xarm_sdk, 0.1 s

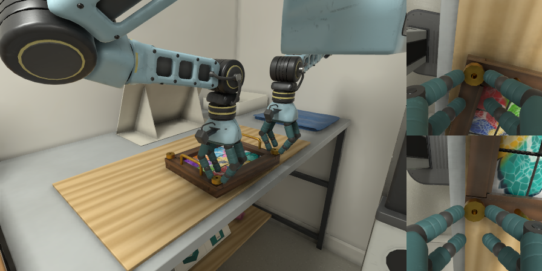R 220 -138 59, 0 0 -100, 100 4 0, 21, tips 19 -18 131, 19 19 131, -19 17 131, -19 -18 131. L 242 100 59, 0 0 -100, 99 16 0, 20, tips 18 18 132, 19 -18 131, -19 -18 131, -19 19 131. Base. Camera -76 490 332, 65 -68 -34, -72 -69 -1
right.set_servo_cartesian([220.4, -138.4, 58.6, 179.9, 0.1, 92.5])
right.set_gripper_position(159)
right.move_thumb(18.7, -18.0, 131.2)
right.move_index(18.6, 19.0, 131.4)
right.move_middle(-18.6, 17.3, 130.7)
right.move_ring(-18.6, -17.6, 130.7)
left.set_servo_cartesian([242.0, 100.4, 59.3, 180.0, -0.1, 99.3])
left.set_gripper_position(151)
left.move_thumb(18.2, 17.6, 131.6)
left.move_index(18.6, -18.4, 131.2)
left.move_middle(-18.6, -18.0, 131.0)
left.move_ring(-18.6, 19.2, 131.1)
base.move(0.0, 0.0, 0.0)

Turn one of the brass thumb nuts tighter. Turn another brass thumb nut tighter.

right.set_servo_cartesian([220.5, -137.9, 55.3, 179.7, 0.0, 92.5])
right.set_gripper_position(155)
right.move_thumb(18.7, -19.0, 131.2)
right.move_index(18.6, 19.0, 130.4)
right.move_middle(-18.6, 13.3, 131.7)
right.move_ring(-18.6, -13.6, 131.7)
left.set_servo_cartesian([241.6, 100.8, 55.6, 180.0, -0.1, 99.3])
left.set_gripper_position(42)
left.move_thumb(18.2, 17.6, 130.6)
left.move_index(18.6, -19.4, 131.2)
left.move_middle(-18.6, -13.0, 131.0)
left.move_ring(-18.6, 14.2, 131.1)
base.move(-0.1, -0.1, 0.0)
